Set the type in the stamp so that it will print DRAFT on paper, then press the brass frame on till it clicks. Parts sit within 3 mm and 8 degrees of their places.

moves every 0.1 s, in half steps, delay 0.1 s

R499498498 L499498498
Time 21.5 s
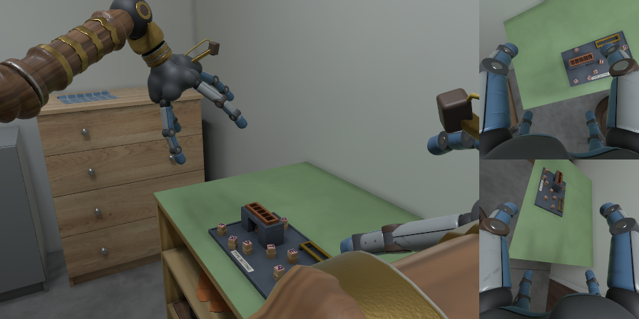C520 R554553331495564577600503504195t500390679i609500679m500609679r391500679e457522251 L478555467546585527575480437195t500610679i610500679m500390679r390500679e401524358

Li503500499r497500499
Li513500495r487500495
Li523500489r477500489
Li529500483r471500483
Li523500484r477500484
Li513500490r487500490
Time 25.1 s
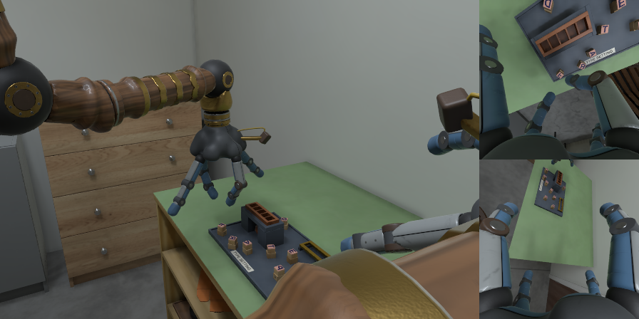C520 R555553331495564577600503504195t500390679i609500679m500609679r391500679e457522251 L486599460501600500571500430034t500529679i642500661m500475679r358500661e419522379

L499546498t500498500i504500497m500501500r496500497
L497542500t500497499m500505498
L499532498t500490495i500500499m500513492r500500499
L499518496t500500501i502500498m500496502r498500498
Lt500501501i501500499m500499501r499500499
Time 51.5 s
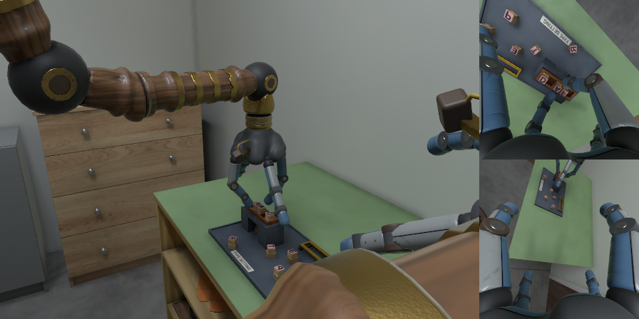C520 R554553331495564577600503504195t500390679i609500679m500609679r391500679e457522251 L508599455500600500405500469028t500523679i642500661m500476679r356500659e428518392

L438532450500554500500i503500497
L444548453501550502500i505500496r497500497
L455550464501540502500
L474538477500524500500i505500496
L488524489500508500500i504500497
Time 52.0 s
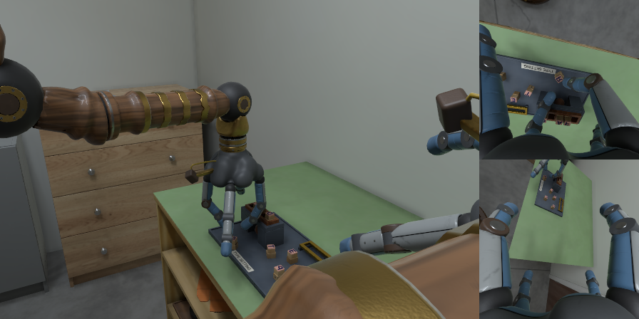C520 R554553331495564577600503504195t500390679i609500679m500609679r391500679e457522251 L494609444500600500401500512027t500523679i644500660m500476679r356500660e417522377

L496512495i502500498
hold
L497498500500500500500
hold
hold
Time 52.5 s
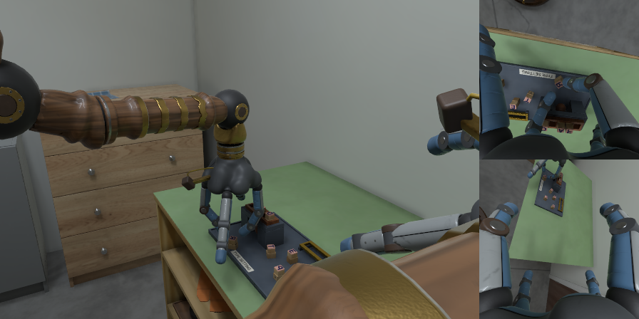C520 R554553331495564577600503504195t500390679i609500679m500609679r391500679e457522251 L493612444500600500401500514027t500523679i644500659m500476679r356500660e416522376

hold
hold
L499514498
L497528497t500498500i502500498m500503500r498500498
L497526500t500495500m500505500
L497516500m500506500
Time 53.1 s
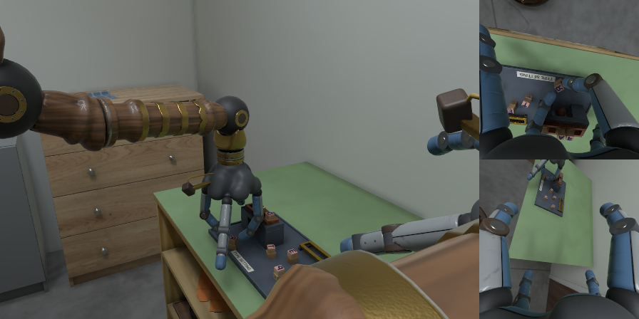C520 R554553331495564577600503504195t500390679i609500679m500609679r391500679e457522251 L493616444500600500401500514025t500522679i644500660m500478679r357500660e417522376

L499506498t500495500m500506499r497500497
Lt500495500m500506499
Lt500495500m500506500
Lt500497498m500505497
Lt500491494i499500500m500516490r499500499
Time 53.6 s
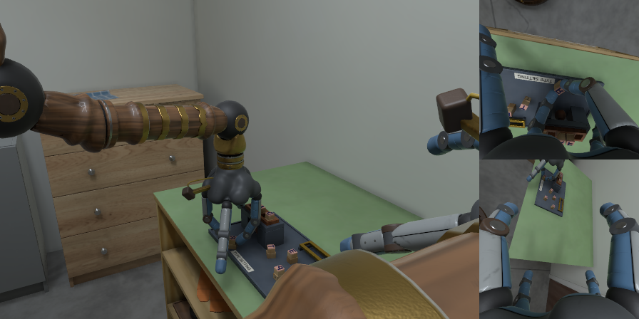C520 R554553331495564577600503504195t500390679i609500679m500609679r391500679e457522251 L493618444500600500401500514013t500516680i643500660m500484680r358500661e417522377

Lt500483489i496500503m500525482r503500502
Lt500481488i493500506m500527482r506500505
Lt500481488i494500504r507500505
L499494498i495500503r505500503
L500480500500498500500i496500503r504500503
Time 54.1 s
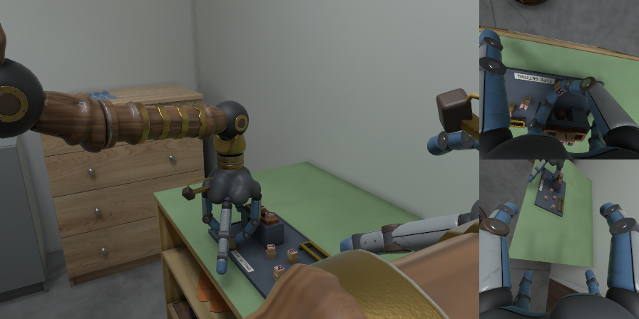C520 R554553331495564577600503504195t500390679i609500679m500609679r391500679e457522251 L493618444500600500401500514010t500515678i633500668m500486678r367500668e417522377

L504464502500494500500i492500505r507500504
L519448508500480500500
L535436515500466500500i497500502r504500502
L550430524498452501500i497500502r505500503
L557434528498444501500r506500503
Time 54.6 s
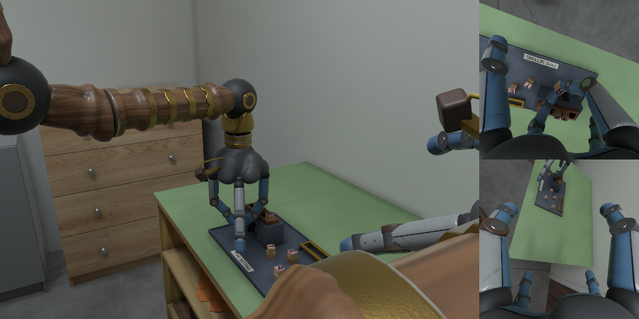C520 R554553331495564577600503504195t500390679i609500679m500609679r391500679e457522251 L499605447500600500400500494010t500515678i626500673m500486678r374500673e418522379

L558448530498444501500i499500500
L551466525498448501500
L538492518499462498500i500500499r503500501e530484543
L520514509499478498500i497500502r503500501
L505522503i495500503r503500501
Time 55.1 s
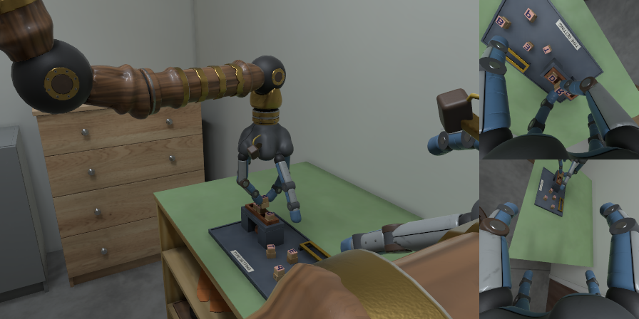C520 R555553331495564577600503504195t500390679i609500679m500609679r391500679e457522251 L513597454499600499413499450010t500515678i624500673m500486678r382500676e429517392

L500518497
L497508497502500499500i499500500
L499500498
L499498498i499500500m501525483
Li497500501
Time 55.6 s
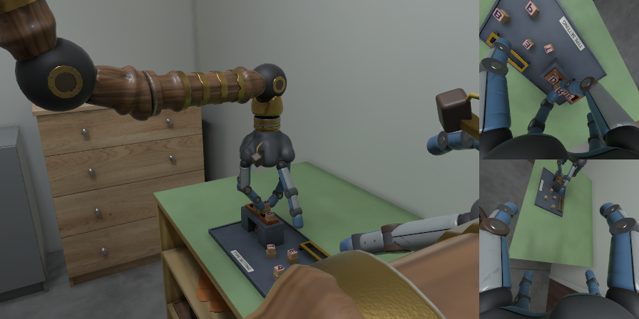C520 R554553331495564577600503504195t500390679i609500679m500609679r391500679e457522251 L513600454500600499414499448010t500515678i620500675m500486678r384500677e430517393

hold
Li497500501
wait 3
L497502497
L497504497
L499506496
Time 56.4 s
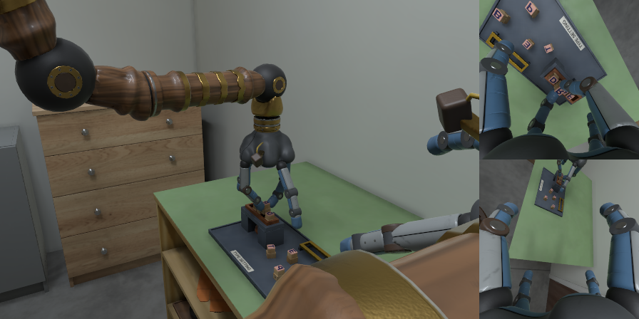C520 R554553331495564577600503504195t500390679i609500679m500609679r391500679e457522251 L513601454500600499414499449010t500515678i616500677m500486678r384500677e430517393

L500506497
L499508498
L497510497
L497508497
L499506498
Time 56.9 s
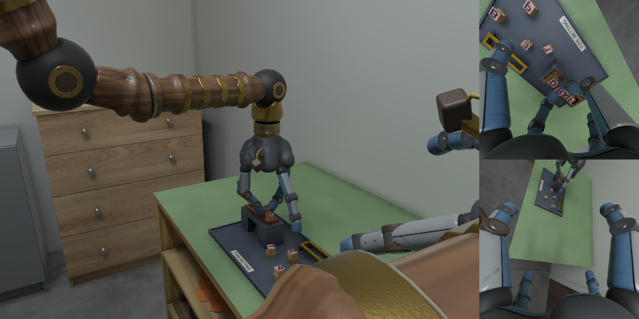C520 R554553331495564577600503504195t500390679i609500679m500609679r391500679e457522251 L513603454500600499414499449010t500515678i616500677m500486678r384500677e430517393

hold
hold
L497500497t500484490m500522486
Lt500493496m500509495
Lt500501500m500499500
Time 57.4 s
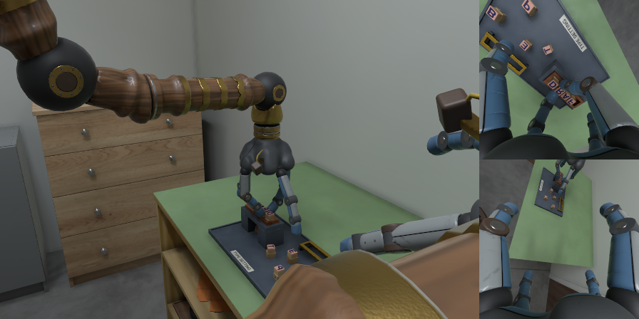C520 R554553331495564577600503504195t500390679i609500679m500609679r391500679e457522251 L513605454500600499414499449010t500515678i616500677m500486678r384500677e430517394

Lt500501500
L499498498t500502500m500499500
Lt500502500m500498500
Lt500504500i502500499m500495500r498500499
Lt500505500i515500492m500492501r485500492
